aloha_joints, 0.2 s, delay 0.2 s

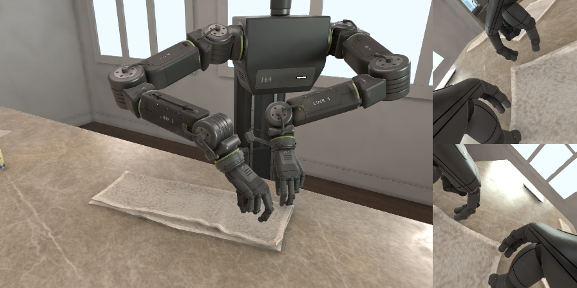R joints 57 63 -74 106 73 -44 -1, 508 -227 982, -1 0 -100, 73 68 -1, 34, tips 13 16 104, 20 63 105, 6 62 105, -8 34 56, -18 33 50. L joints 80 -2 -109 96 39 -81 107, 436 -128 964, 1 0 -100, -100 8 -1, 34, tips 13 -16 104, 20 -63 105, 5 -63 105, -8 -34 56, -18 -33 50. Torso joints 838. Camera 1087 -430 1404, -90 19 -39, 21 98 -1
[1.390, -0.041, -1.908, 1.684, 0.687, -1.415, 1.865, 0.43, 0.013, -0.016, 0.104, 0.020, -0.063, 0.105, 0.005, -0.063, 0.105, -0.008, -0.034, 0.056, -0.018, -0.033, 0.050, 0.992, 1.100, -1.286, 1.846, 1.275, -0.774, -0.018, 0.42, 0.013, 0.016, 0.104, 0.020, 0.063, 0.105, 0.006, 0.062, 0.105, -0.008, 0.034, 0.056, -0.018, 0.033, 0.050, 0.838]

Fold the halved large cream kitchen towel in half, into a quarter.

[1.390, -0.045, -1.908, 1.681, 0.693, -1.418, 1.863, 0.43, 0.012, -0.015, 0.104, 0.020, -0.063, 0.105, 0.005, -0.063, 0.105, -0.008, -0.034, 0.056, -0.018, -0.033, 0.050, 0.985, 0.978, -1.297, 1.770, 1.164, -0.777, 0.078, 0.42, 0.013, 0.016, 0.105, 0.020, 0.062, 0.105, 0.006, 0.063, 0.105, -0.008, 0.034, 0.056, -0.018, 0.033, 0.050, 0.838]
